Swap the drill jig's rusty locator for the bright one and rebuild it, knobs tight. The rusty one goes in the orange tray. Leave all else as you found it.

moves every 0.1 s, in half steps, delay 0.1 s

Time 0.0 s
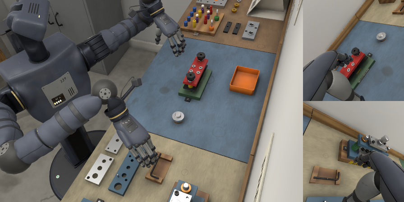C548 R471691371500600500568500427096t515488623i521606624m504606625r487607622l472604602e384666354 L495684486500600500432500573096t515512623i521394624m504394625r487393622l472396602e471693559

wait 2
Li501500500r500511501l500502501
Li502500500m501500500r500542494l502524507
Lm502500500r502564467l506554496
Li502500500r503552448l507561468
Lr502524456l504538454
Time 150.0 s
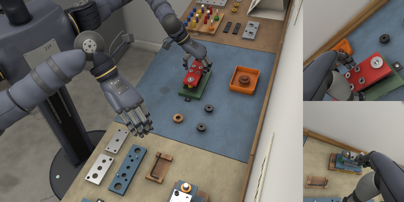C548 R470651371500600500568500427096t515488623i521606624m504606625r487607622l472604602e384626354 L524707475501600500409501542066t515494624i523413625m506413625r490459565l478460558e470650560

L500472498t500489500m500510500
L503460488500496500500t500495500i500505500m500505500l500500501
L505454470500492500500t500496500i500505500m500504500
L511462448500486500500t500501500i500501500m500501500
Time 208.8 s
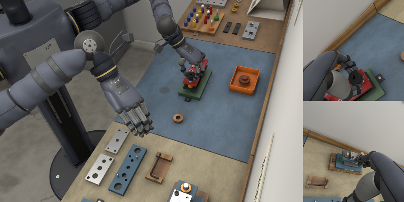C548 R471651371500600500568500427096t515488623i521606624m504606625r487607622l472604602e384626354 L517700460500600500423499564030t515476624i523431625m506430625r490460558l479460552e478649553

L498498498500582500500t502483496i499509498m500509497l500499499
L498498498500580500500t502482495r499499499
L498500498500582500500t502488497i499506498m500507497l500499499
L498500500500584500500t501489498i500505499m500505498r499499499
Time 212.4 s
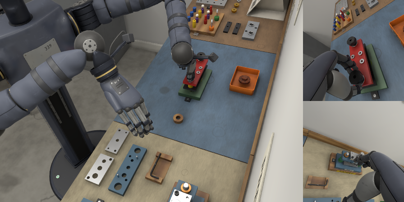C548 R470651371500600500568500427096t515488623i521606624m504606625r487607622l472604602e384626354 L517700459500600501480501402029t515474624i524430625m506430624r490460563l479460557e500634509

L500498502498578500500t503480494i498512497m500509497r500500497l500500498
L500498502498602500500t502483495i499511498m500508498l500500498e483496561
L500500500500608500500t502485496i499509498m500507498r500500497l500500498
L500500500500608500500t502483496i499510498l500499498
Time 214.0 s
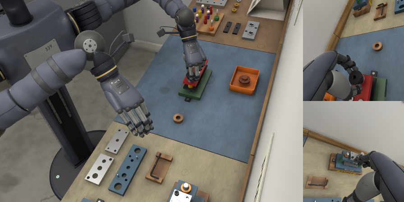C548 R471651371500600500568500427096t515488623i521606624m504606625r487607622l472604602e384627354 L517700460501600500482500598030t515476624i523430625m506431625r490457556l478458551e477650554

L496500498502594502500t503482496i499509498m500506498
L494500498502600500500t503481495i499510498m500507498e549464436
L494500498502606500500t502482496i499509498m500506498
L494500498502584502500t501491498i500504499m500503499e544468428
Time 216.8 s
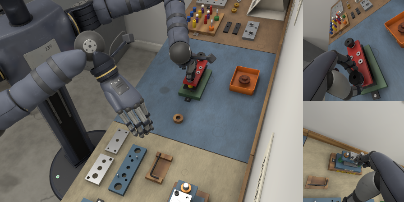C548 R471651371500600500568500427096t515488623i521606624m504606625r487607622l472604602e384626354 L517700459500600500478500402032t514476625i524429626m506429625r490460566l479461559e499634510

L498500502500568500500t503479494i498511497m500509497l501500497
L500498502500600500500t502482495i499510497m500508497r500500497e485496559
L500498500500608500500i499511497r500500497l501499497
L500498500500610500500t502480494i499511497m500508497r500500497
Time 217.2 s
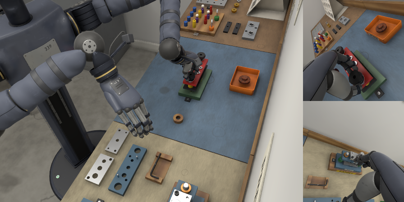C548 R470651371500600500568500427096t515488623i521606624m504606625r487607622l472604602e384627354 L517701460500600500430500428030t515475624i524429625m506430625r490460563l479461557e498633517

L500498500500610500500t502483496i499510498m500507498r500500497l500500498
L500498498500608500500r500500497l500500498
L500498498500608500500l500500498
L498498498498606500500t502484496r500499497l500499498
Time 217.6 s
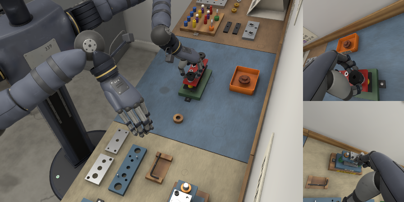C548 R471651372500600500568500427096t515488623i521606624m504606625r487607622l472604602e384627354 L517701460499600501401499513030t515475624i524429625m506430625r490460559l479460553e486644543

L498498498498600500500m500506498l500499498
L498500498500594498500t502485496
L498500498500588498500t502483496m500507498r499499499l500499499
L498498496498584500500t502482495i498511498
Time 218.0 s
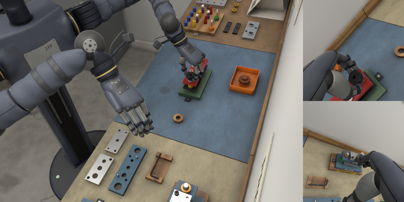C548 R471651371500600500568500427096t515488623i521606624m504606625r487607622l472604602e384627354 L517701460500600501434499575030t515475624i524429625m506430625r490459557l478459551e476651555

L498498496498582500500t503481495m500508498
L498498498500580500500m500507498r500499499
L496500498500582500500t503482496i499510498m500506498
L496500498500588500500t502486496i499508498m500504498r500499499
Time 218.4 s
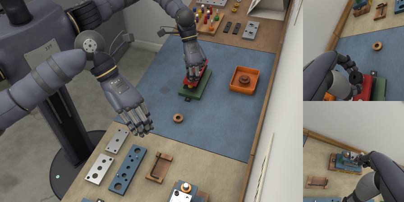C548 R471651371500600500568500427096t515488623i521606624m504606625r487607622l472604602e384627354 L517701460500600500482500598030t515475624i523430626m506431625r490458556l478458551e477650554

L496500498500592500500t501488497i500507498m501503499r500499499
L496500498500598500500t501489498i500506499m501502500
L496498498500606500500t501487497m501503499
L496498498500584500500t501494499i499503500m500502500e541472432
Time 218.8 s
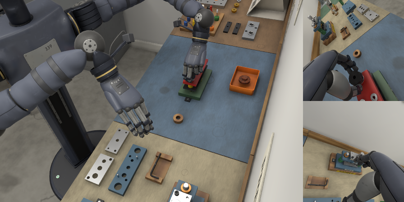C548 R471651371500600500568500427096t515488623i521606624m504606625r487607622l472604602e384627354 L517701460500600500551500586031t515476624i524430625m506431625r490457556l478458551e486645544

L496498498500546500500t501500500i499500500m499500500
L494498500502518500500t500501500i499498500m499498500
Lt499502500i500497500m500496500
Lt499502500i500496500
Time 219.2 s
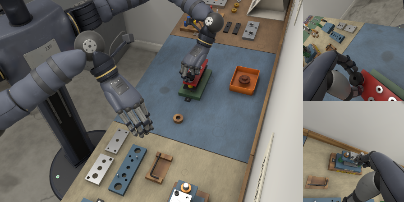C548 R470651371500600500568500427096t515488623i521606624m504606625r487607622l472604602e384626354 L517700459500600500575500566035t516480625i523429626m505430625r490457556l478458551e491641535

L500500500500500500500
hold
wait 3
Lr500501502l500501501
Lm500499500r500503503
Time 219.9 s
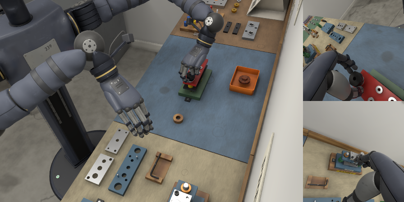C548 R470651371500600500568500427096t515488623i521606624m504606625r487607622l472604602e384626354 L517700459500600500575500566040t516481625i523425626m506427625r490457556l478458551e492641535

Lr500502506l501502505
Lr500501504l501501504
Lr500500503
L500500500500490500500r500500502l501501503
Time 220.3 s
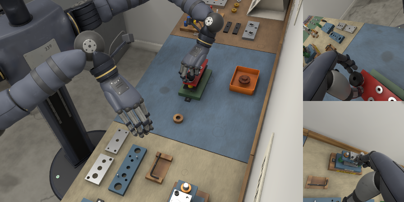C548 R470651371500600500568500427096t515488623i521606624m504606625r487607622l472604602e384626354 L517700459500600500575500566040t515481625i523425626m506426625r490459561l479460556e491641535

L502500502500450500500r500500502
L500500502500410500500r500500502
L498498502500398500500r500500502l500500502
L498498502500400500500r500500502
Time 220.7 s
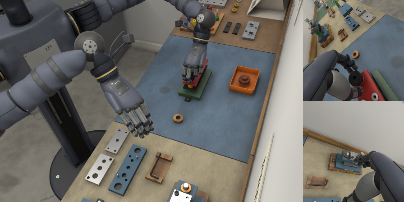C548 R471651371500600500568500427096t515488623i521606624m504606625r487607622l472604602e384627354 L517701460500600501529500596040t515481625i523425626m506426625r490460564l479461558e484646547

L498498500498408500500r500500502
L500498496498416500500
L500500498500418500500
L498500500502420500500
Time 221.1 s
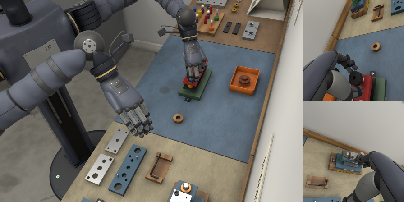C548 R470651371500600500568500427096t515488623i521606624m504606625r487607622l472604602e384626354 L517700460500600500463500593040t515481625i523425626m506426625r490460566l479461559e476649555

L500500500500420500500e498504500
L500500500500416500500
L502498498500414498500
L502500498500412498500
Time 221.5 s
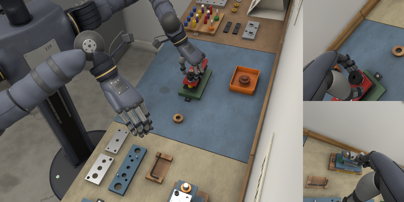C548 R470651371500600500568500427096t515488623i521606624m504606625r487607622l472604602e384627354 L517700460500600500416500554040t515481625i523425626m506426625r490460566l479461559e479649552

L500500498500404500500
L500500500500394502500e563462411
L502500500502390500500
L502500500502390500500e556462391
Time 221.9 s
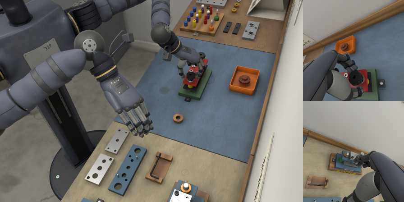C548 R470651371500600500568500427096t515488623i521606624m504606625r487607622l472604602e384626354 L517700460500600499402500480040t515481625i523425626m506426625r490460566l479461559e491642535

L500502500502390502500
L500498500502390502500t500494500i500505500m500504500e533482406
L498500500502390502500i500506500m500505500e524488417
L498500500502396500500t499494500i500506500m500505500e515488433
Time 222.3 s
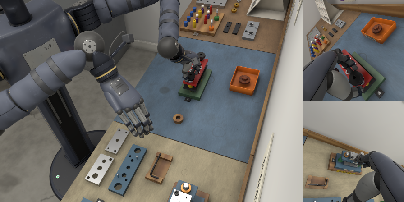C548 R470651371500600500568500427096t515488623i521606624m504606625r487607622l472604602e384626354 L517700460500600499449499414034t515478625i523429626m506429625r490460566l479461559e499637516

L498500500502432500500t500493498i500503499m500502499
Lt502482495i499508498m500507497r500500497l500499498
L500500500500536502500t504476492i499512496m500511495l501500497
L500500502500584502500t503479494m500510497r500500497l501500497
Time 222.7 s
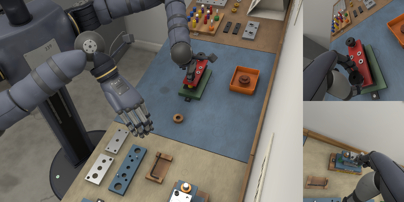C548 R471651371500600500568500427096t515488623i521606624m504606625r487607622l472604602e384626354 L517701459500600500466500406030t515475624i524430625m506430625r490460564l479461558e499637512

L500498502500604500500t503478494i498513497m500511497r500500497l501500497e483498565
L500498500500610500500t502476493i498513497m500511497r500500497
L500500500500610500500t502476493r500500497l500500498
L500500500498608500500t502478494i498511497m500510497r500500497l500500498
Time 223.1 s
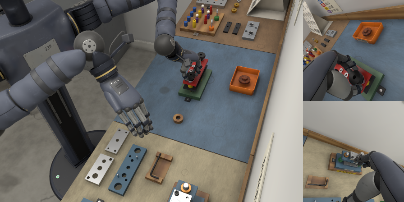C548 R470651371500600500568500427096t515488623i521606624m504606625r487607622l472604602e384627354 L517701460499600500408500461029t516475624i524431625m506431625r490460560l479461555e494639529

L500498500498608500500t502481495i498510498m500508497l500500498
L500500500500608500500t501483496i499509498r500499497l500499498
L500500498500602498500t501484496i499509498m500507498
L498500498500594498500t500485496i499508498m500506498l500499499
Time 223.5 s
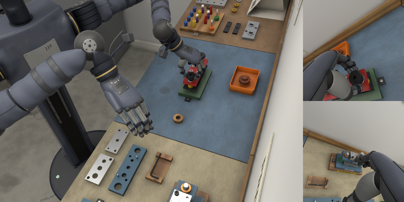C548 R470651371500600500568500427096t515488623i521606624m504606625r487607622l472604602e384627354 L517701460499600500405499530030t516476624i524430625m506431625r490459558l479460552e484645546

L498500498500588500500r499499499l500499499
L498500498498584500500t501486497e473518523
L498498498498582500500t501485496r499499499l500499499
L498498498500582500500t502483496i499509498m501507498r500498499
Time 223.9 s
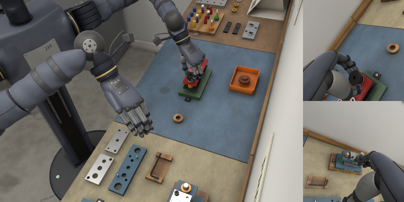C548 R471651371500600500568500427096t515488623i521606624m504606625r487607622l472604602e384626354 L517701460500600500443500582030t515476624i524431625m505431625r490458556l478459551e476650555

L498500498500582500500
L498500498500584500500
L498500500500590500500
L498500500500594500500
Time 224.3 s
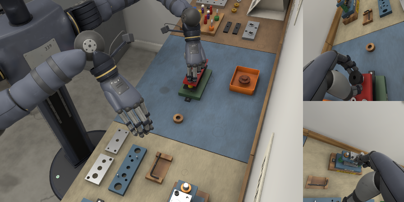C548 R470651371500600500568500427096t515488623i521606624m504606625r487607622l472604602e384626354 L517701460500600500512500599030t516476624i524431625m506431625r490457556l478459551e481647550

L498500498500600500500
L496498498500602500500t501487497i499507498m500505498e550466422
L496498498500572500500t500495499i500502499m500502499
L498498500500530500500t500501500i500499500m500499500
